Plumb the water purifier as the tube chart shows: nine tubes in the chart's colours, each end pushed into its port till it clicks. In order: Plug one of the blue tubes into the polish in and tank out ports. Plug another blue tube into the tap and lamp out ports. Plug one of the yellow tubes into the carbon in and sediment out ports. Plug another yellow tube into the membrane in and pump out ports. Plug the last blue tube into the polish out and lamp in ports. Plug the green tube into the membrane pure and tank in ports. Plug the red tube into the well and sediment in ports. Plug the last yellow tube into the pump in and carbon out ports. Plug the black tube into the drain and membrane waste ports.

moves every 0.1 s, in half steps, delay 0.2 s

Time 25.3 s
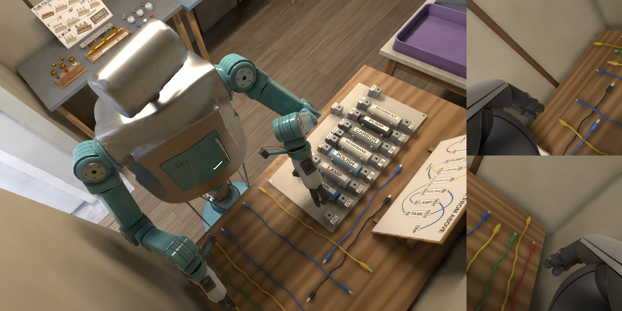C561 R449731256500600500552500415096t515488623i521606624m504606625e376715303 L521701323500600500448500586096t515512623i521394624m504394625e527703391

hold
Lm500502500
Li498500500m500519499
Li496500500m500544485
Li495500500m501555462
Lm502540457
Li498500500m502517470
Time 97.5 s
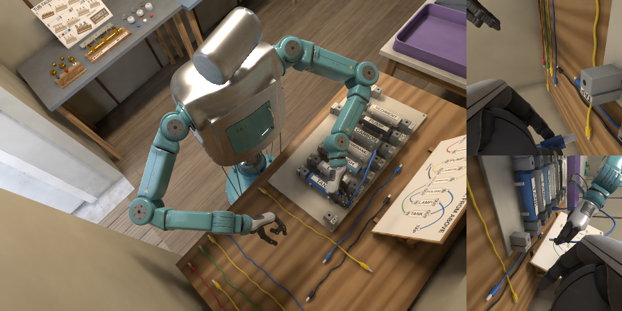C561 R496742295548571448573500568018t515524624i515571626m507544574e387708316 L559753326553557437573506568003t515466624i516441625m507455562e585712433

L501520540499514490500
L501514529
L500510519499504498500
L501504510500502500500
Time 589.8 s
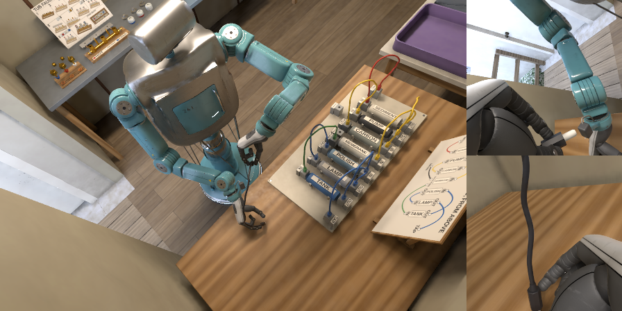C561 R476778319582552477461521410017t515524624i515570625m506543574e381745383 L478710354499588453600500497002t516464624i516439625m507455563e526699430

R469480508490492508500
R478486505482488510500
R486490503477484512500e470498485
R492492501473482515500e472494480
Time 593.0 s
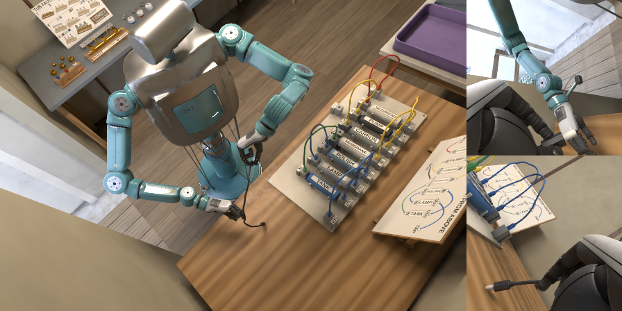C561 R456767321552575460580440492017t515524624i515570625m506543574e344722353 L478710354499588453600500497002t516464624i516439625m507455563e526699430

R494498500480476522500
R492498501480476523500
R492498501480478523500
R492500501480478523500
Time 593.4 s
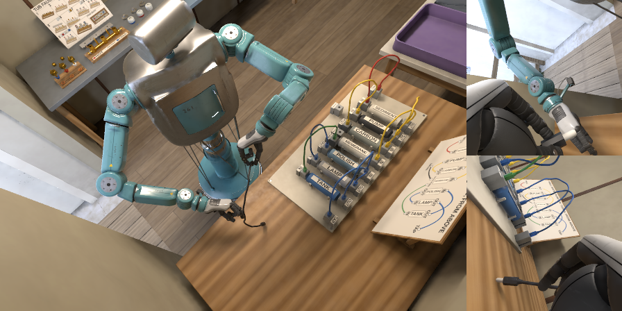C561 R454767321547577457588455515017t515524624i515570625m506543574e345711346 L478710354499588453600500497002t516464624i516439625m507455563e526699430

R492500501482478521500
R494498500485482518500
R496500499490488514500
R497500499493492511500
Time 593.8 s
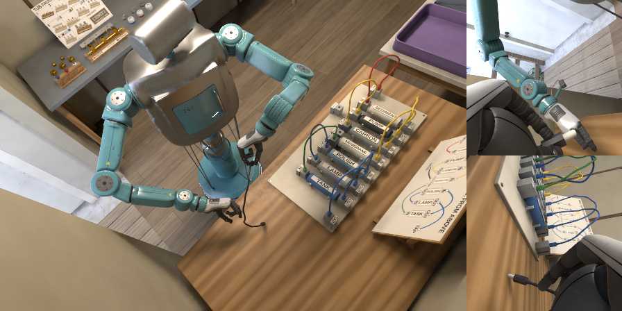C561 R452767321542577453590473535017t515524624i515570625m506543574e349699340 L479710354499588453600500497002t516464624i516439625m507455563e526699430

R497500499496496506500
hold
Lt501484494
hold
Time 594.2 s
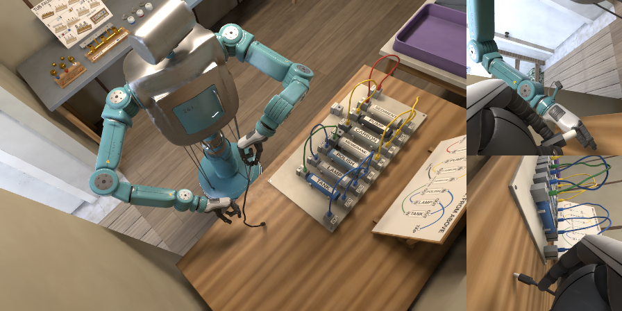C561 R451766321540577451589480541017t515524624i515570625m506543574e351693338 L479710354499588453600500497002t516464624i516439625m507455563e526699430

R503500501
R512500504499502498500
R522502508499508496500
R539504515496514493500e543504496
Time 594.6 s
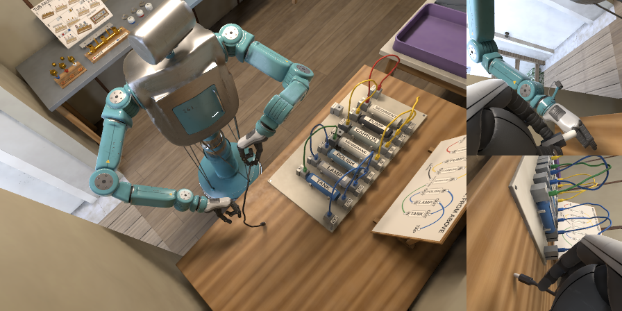C561 R451766321540577451589480541017t515524624i515570625m506543574e352693338 L478710354499588453600500497002t515464624i516439625m507455563e526699430

R552506518493520492500e560508497
R562506522492522490500
R562508522493524492500
R558512510491524492500
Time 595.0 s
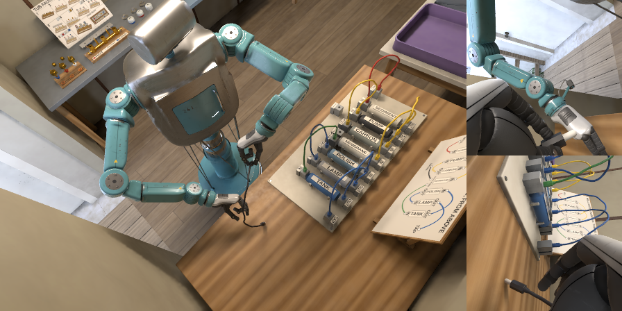C561 R461767324538574444592476531017t515524624i515570625m506543574e360694338 L478710354499588453600500497002t515464624i516439625m507455563e526699430

R552520499491522492500
R542528486494516494500
R534534476496508495500
R526534470e529528518
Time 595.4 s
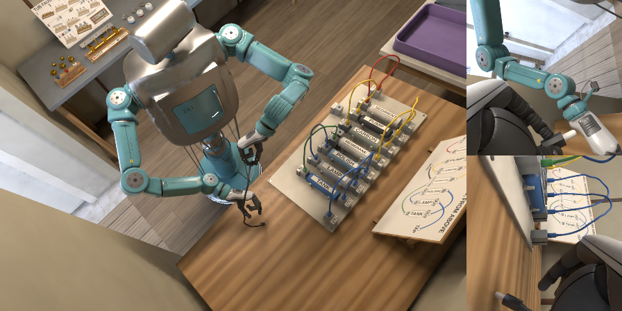C561 R473771325532568434595473517017t515524624i515570625m506543574e374702340 L479710354499588453600500497002t515464624i516439625m507455563e526699430

R518530471e522520514
R511522477500500500500e516516511
R506514485
R503508495
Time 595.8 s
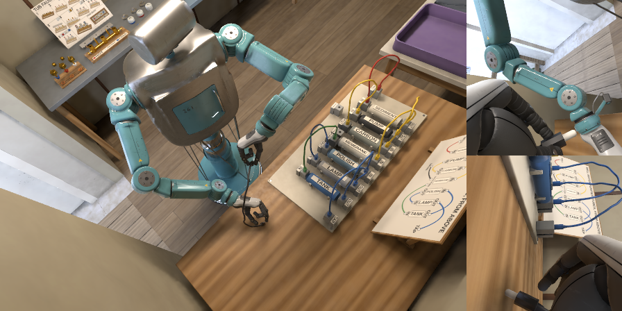C561 R478777319531567432595471515017t515524624i515570625m506543574e380708344 L479710354499588453600500497002t515464624i516439625m507455563e526699430

hold
hold
hold
R497502499501502496500t500504500i500496500
R496504499499502492500
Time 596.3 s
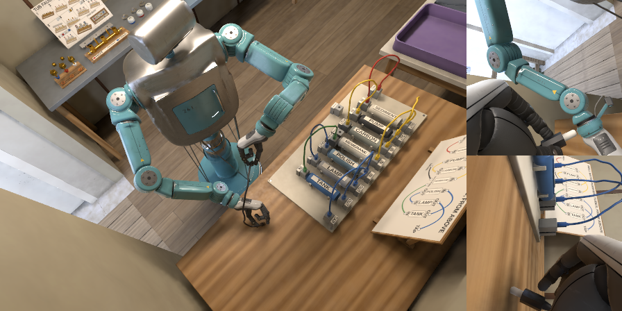C561 R478779318531567433595471515017t515524624i515570625m506543574e382710345 L478710354499588453600500497002t515464624i516439625m507455563e526699430

R496504501500502494500t500504500i500496500
Rt500503500i500496500
Rt500503500i500496500
Rt500503500i500496500
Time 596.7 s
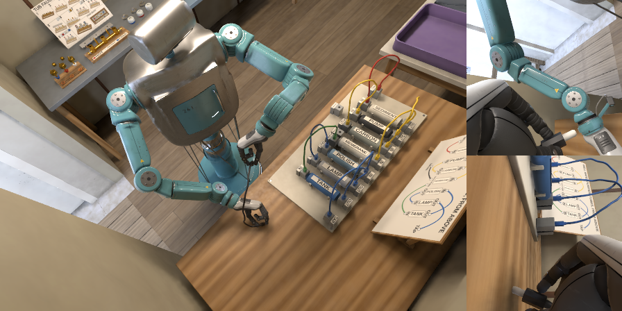C561 R478779318533566432594468514012t515528624i515566625m506543574e380712346 L478710354499588453600500497002t515464624i516439625m507455563e526699430

Rt500503500i501495500
Rt500503500i501495500
Rt500503500i501495500
Ri500497499
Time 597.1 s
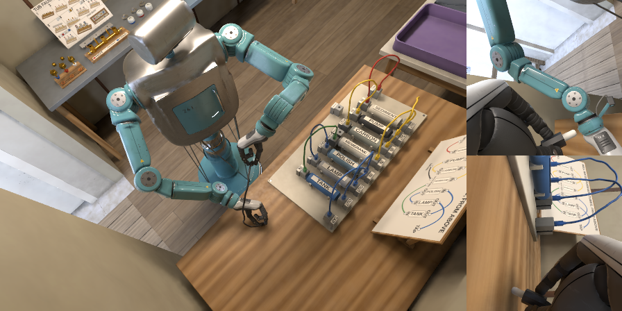C561 R478779318533566432594467514006t515531624i515561625m506543574e380712346 L478710354499588453600500497002t515464624i516439625m507455563e526699430

Rt501509497i501491496m500500497
R499498498t501515495i502486494 L502502499498500501500
R495492497498500501500t502516494i503485494m500500497 L508504504496498501500
R492482496497498503500m500500497 L516508511494496500500
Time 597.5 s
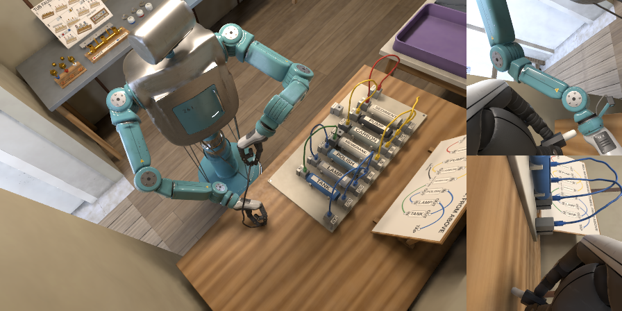C561 R478779318533566432594467514004t515532624i516559625m506543574e380712346 L478710354499588453600500497002t515464624i516439625m507455563e526699430

R490466501494496506500m500500497 L531516523489494497500
R489454512492494507500m500500497 L544524532484490497500
R494448532488494508500m500500497e497450478 L556532540480486498500
R503448552487494511500 L559542546478484497500
